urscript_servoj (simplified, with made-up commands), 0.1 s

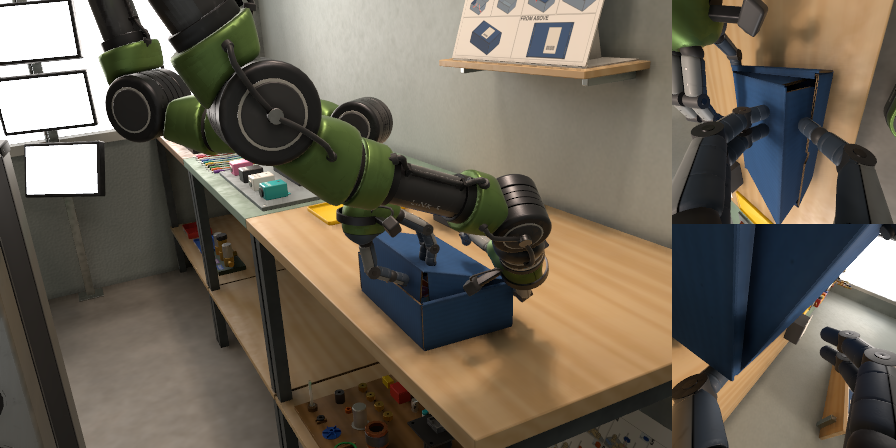R joints -2 20 47 35 -46 -114, 611 -33 895, 18 91 -38, -40 42 81, 79, tips 0 -49 146, 12 47 146, -12 48 147. L joints -38 6 85 4 -95 38, 477 -36 916, 56 0 -83, -83 1 -56, 31, tips 0 25 145, 12 -24 146, -12 -23 146. Torso joints 806. Base. Camera 130 -853 1301, 26 91 -33, 95 -30 -9
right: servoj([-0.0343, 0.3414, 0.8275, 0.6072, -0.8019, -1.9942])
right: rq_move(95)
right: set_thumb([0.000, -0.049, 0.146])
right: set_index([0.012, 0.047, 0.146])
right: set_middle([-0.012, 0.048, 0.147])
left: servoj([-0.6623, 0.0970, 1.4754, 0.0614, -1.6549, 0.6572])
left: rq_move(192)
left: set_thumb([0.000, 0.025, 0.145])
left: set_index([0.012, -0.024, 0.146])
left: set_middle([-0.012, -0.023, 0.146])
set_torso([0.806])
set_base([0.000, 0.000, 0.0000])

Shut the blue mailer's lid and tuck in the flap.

right: servoj([-0.0355, 0.3383, 0.8332, 0.6025, -0.8037, -1.9852])
right: rq_move(96)
right: set_thumb([0.000, -0.048, 0.146])
right: set_index([0.012, 0.048, 0.146])
right: set_middle([-0.012, 0.048, 0.146])
left: servoj([-0.5992, 0.1999, 1.3552, 0.1862, -1.8168, 0.6124])
left: rq_move(228)
left: set_thumb([0.000, 0.021, 0.144])
left: set_index([0.012, -0.020, 0.146])
left: set_middle([-0.012, -0.020, 0.146])
set_base([0.000, 0.000, -0.0002])
